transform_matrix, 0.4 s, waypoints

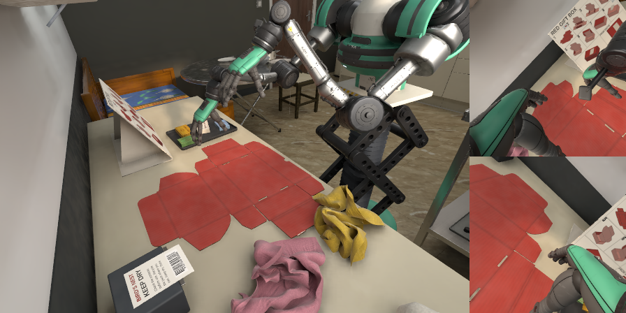R 621 -69 881, -16 -5 -99, 95 27 -17, 96, tips 15 -12 123, 21 106 124, 4 106 125, -13 107 122, -28 104 102. L 535 91 1064, -1 0 -100, -100 -1 1, 96, tips 15 12 123, 21 -106 124, 4 -106 125, -13 -107 122, -28 -104 102. Base. Camera 717 743 1298, -18 -82 -54, -96 26 -8
right matrix: -0.271 0.949 -0.164 0.621 0.963 0.266 -0.052 -0.069 -0.006 -0.172 -0.985 0.881; gripper: 0.096; thumb: 0.015 -0.012 0.123; index: 0.021 0.106 0.124; middle: 0.004 0.106 0.125; ring: -0.013 0.107 0.122; little: -0.028 0.104 0.102
left matrix: 0.009 -1.000 -0.006 0.535 -1.000 -0.009 0.000 0.091 0.000 0.006 -1.000 1.064; gripper: 0.096; thumb: 0.015 0.012 0.123; index: 0.021 -0.106 0.124; middle: 0.004 -0.106 0.125; ring: -0.013 -0.107 0.122; little: -0.028 -0.104 0.102
base: 0.000 0.000 0.000

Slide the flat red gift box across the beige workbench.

right matrix: -0.270 0.948 -0.166 0.621 0.963 0.265 -0.053 -0.068 -0.006 -0.174 -0.985 0.834
left matrix: 0.094 -0.993 -0.067 0.526 -0.996 -0.093 -0.015 0.175 0.008 0.068 -0.998 0.998
